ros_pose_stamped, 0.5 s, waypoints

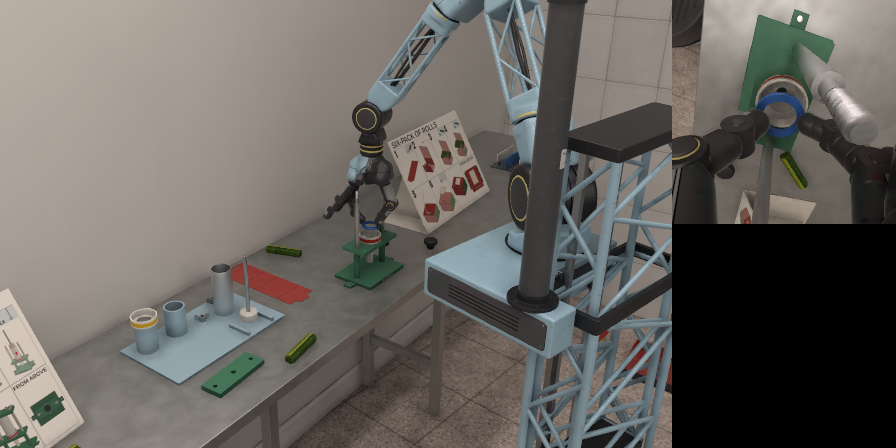R 599 -5 945, 1 2 -100, 89 46 1, 24, tips 0 -26 175, 30 108 170, 0 22 177, -30 106 171. Base. Camera -696 1162 1729, 70 -57 -42, -64 -77 -1
pose: {position: {x: 0.5991, y: -0.0050, z: 0.9445}, orientation: {x: -0.520, y: -0.854, z: -0.009, w: 0.002}}
gripper: {position: 0.0243}
thumb: {thumb_x: 0.0000, thumb_y: -0.0255, thumb_z: 0.1753}
index: {index_x: 0.0303, index_y: 0.1085, index_z: 0.1700}
middle: {middle_x: 0.0000, middle_y: 0.0221, middle_z: 0.1771}
ring: {ring_x: -0.0303, ring_y: 0.1062, ring_z: 0.1715}
base: {forward: 0.0000, left: 0.0000, turn_left: 0.000}

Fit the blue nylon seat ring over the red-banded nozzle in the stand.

pose: {position: {x: 0.5991, y: -0.0023, z: 0.9337}, orientation: {x: -0.520, y: -0.854, z: -0.009, w: 0.002}}
gripper: {position: 0.0096}
thumb: {thumb_x: 0.0000, thumb_y: -0.0202, thumb_z: 0.1735}
index: {index_x: 0.0303, index_y: 0.1092, index_z: 0.1697}
middle: {middle_x: 0.0000, middle_y: 0.0126, middle_z: 0.1738}
ring: {ring_x: -0.0303, ring_y: 0.1094, ring_z: 0.1692}
base: {forward: -0.0002, left: 0.0000, turn_left: 0.000}
